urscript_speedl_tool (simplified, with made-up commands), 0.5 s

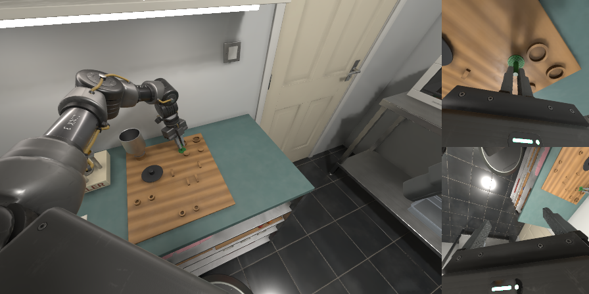R 249 161 55, -11 98 16, -83 -18 53, 110. L -198 598 586, 14 98 -11, 61 0 79, 11. Base. Head 21 46. Camera 649, 0 72 69, 100 0 0

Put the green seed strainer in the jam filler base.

right: speedl(in_tool([0.000, 0.000, 0.000, 0.00, 0.00, 0.00]), a=5)
right: rq_move(0)
left: speedl(in_tool([-0.002, -0.015, -0.097, -0.02, 0.00, -0.11]), a=5)
left: rq_move(255)
set_base([0.000, 0.000, 0.000])
set_head([0.00, 0.00])
